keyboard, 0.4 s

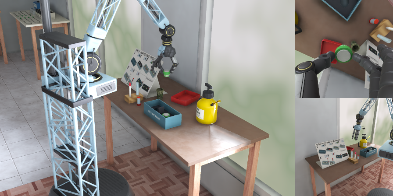R 129 806 2263, 2 99 11, -89 -3 46, 45, tips 0 -35 176, 30 94 176, 0 33 178, -30 94 176. Base. Camera 1855, 0 41 91, 100 0 0

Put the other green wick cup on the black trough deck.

> a34 f54 s68 q7 x15
